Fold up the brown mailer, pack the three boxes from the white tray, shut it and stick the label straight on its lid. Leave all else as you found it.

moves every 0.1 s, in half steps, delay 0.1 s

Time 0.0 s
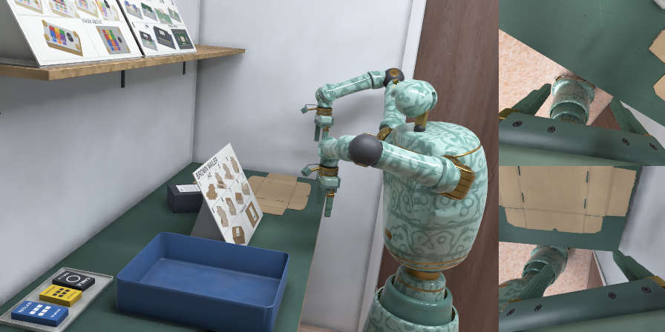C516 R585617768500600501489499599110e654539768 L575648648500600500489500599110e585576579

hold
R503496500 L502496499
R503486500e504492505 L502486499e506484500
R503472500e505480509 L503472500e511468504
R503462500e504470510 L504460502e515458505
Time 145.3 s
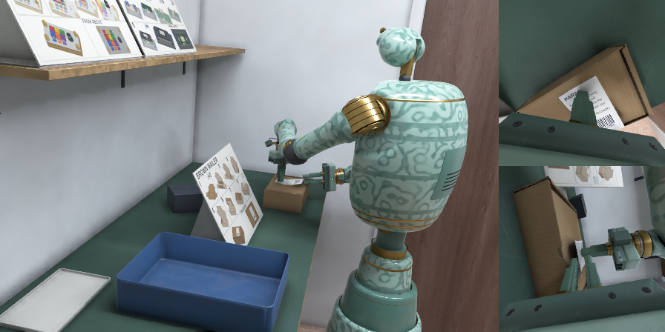C516 R567647723402517495483402499014e691624727 L542649729500600501585500552000e546600657

R532488530500500487500 L504498498
R533474567501500474522 L511486496
R531460591501500467500 L529486493
R529452600503498466537e508402611 L540496489
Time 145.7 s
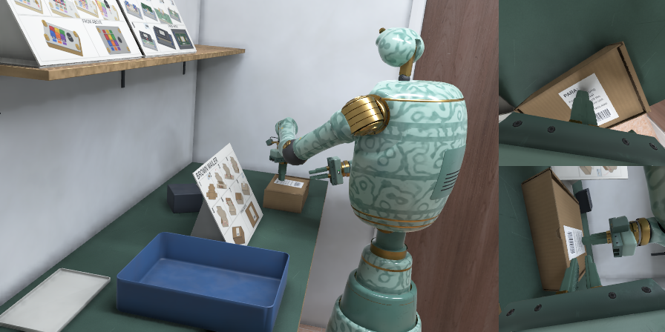C516 R574643733405530495470405499014e697617734 L543647729500600500585500553000e546600657

R529450600503498466500e502390603 L529512490
R526452590501500467500e499396582 L508520496
R515470554501500480500 L501516498
R504490517 L501506498500500500500
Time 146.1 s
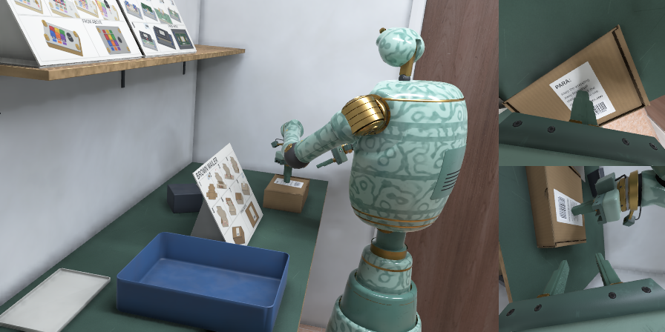C516 R580633754415552497448415497051e698595756 L548649727500600500585500553000e548603655

L504496498
L511484496
L529484493
L542496491
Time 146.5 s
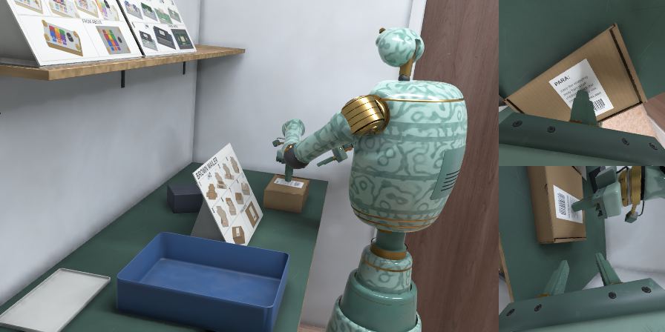C516 R580632755415553496447415497051e698592758 L550647727500600500585500553000e548603655

L531512492
L510522498
L501516498
L500500500500500500510
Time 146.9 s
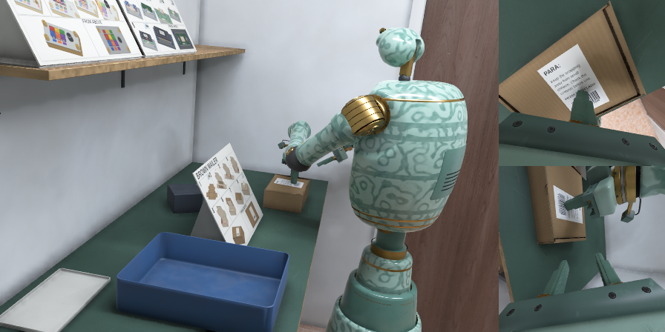C516 R580632755415553496447415497051e698592758 L555649726500600500585500553000e549605654

L501500498500500500505
hold
L500500500
hold
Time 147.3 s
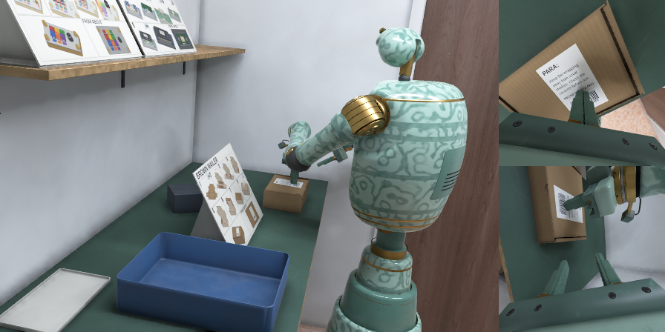C516 R580632755415553496447415497051e698593758 L555649726500600500585500553000e549605654

hold
L500494500
L500486500
L517486496
L539496488
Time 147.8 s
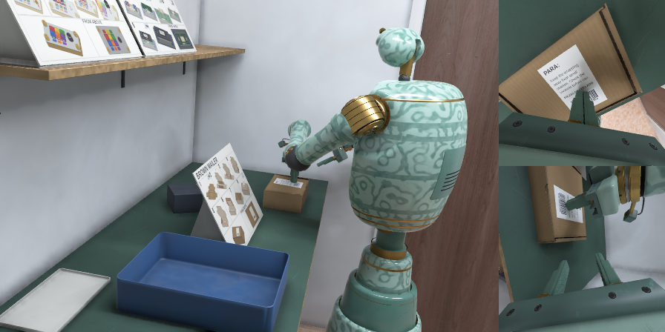C516 R580632755415553496447415497051e698593758 L555648726500600500585500553000e549605654

L536508488
L515516494
L503514500
L500506500
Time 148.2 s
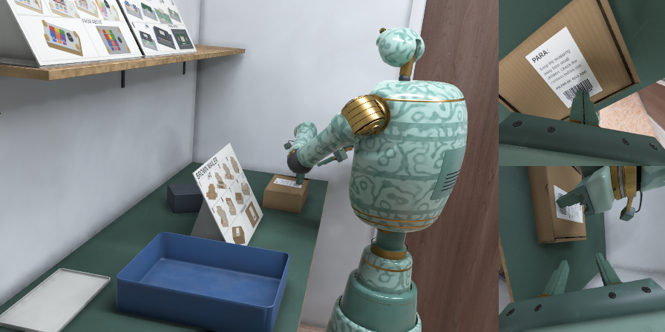C516 R580632755415553496447415497051e698593758 L561650724500600500585500552000e551607653

L500482500
L501454498500500500525
L493434474
L482430438500500500540e420466462
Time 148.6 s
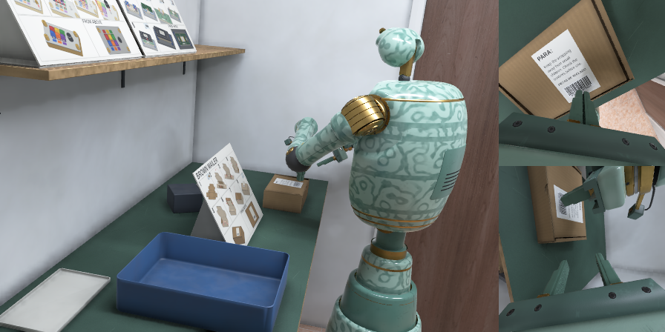C516 R580633755415553496447415497051e698593758 L561643723500600500585500552017e550606654

L477434418498500499525e402452446
L477436415e404436446
L486454439e431444461
L494478469
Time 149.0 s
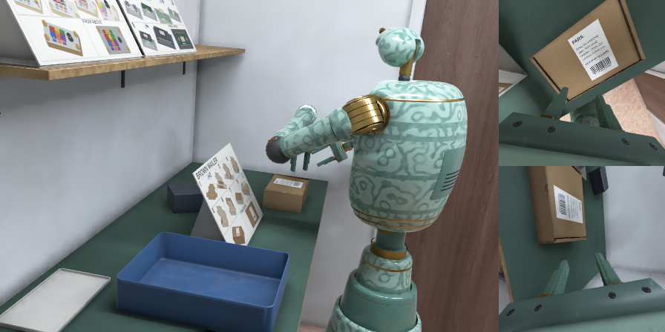C516 R580632755415553496447415497051e698592758 L557629707499600501585500552050e531596644

hold
hold
hold
hold
